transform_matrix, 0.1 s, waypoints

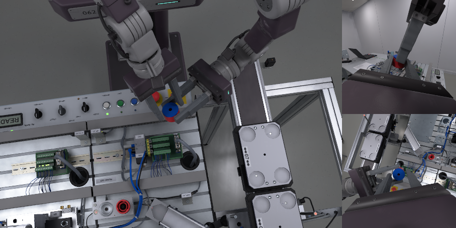R 443 54 312, 36 22 -91, 49 -87 -1, 49. L 448 64 290, 53 -85 -1, -81 -51 -30, 39. Camera 680 29 1114, -26 3 -96, 14 99 0
right matrix: 0.795 0.487 0.362 0.443 0.436 -0.873 0.217 0.054 0.422 -0.015 -0.907 0.312; gripper: 0.049
left matrix: -0.248 -0.810 0.532 0.448 -0.165 -0.505 -0.847 0.064 0.955 -0.298 -0.009 0.290; gripper: 0.039

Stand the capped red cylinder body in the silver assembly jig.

right matrix: 0.778 0.517 0.356 0.446 0.468 -0.856 0.221 0.056 0.419 -0.005 -0.908 0.311
left matrix: -0.110 -0.841 0.529 0.448 -0.080 -0.523 -0.848 0.064 0.991 -0.135 -0.010 0.290; gripper: 0.000
